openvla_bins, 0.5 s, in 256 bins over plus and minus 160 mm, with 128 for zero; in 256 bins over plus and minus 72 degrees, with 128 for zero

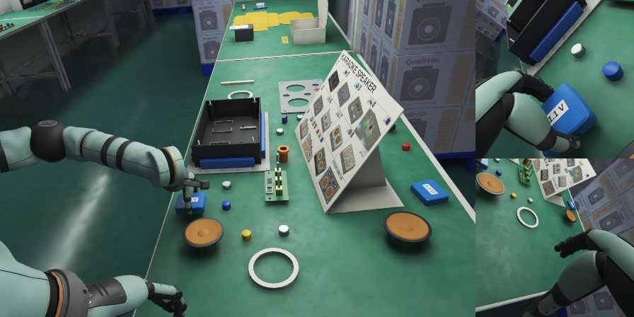R -113 197 401, 9 83 55, 74 -43 52, 81, tips 13 -10 103, 18 89 104, 3 90 105. L -117 110 910, 9 83 54, -4 55 -84, 55, tips 13 -6 105, 17 -73 105, 3 -73 105. Base. Camera 612, -9 -83 -54

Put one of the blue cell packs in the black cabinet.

128 128 128 128 128 128 255 128 128 128 128 128 128 128 128 128 61 98 69 134 184 164 127 128 128 128 128 128 128 128 128 128 128 128 128
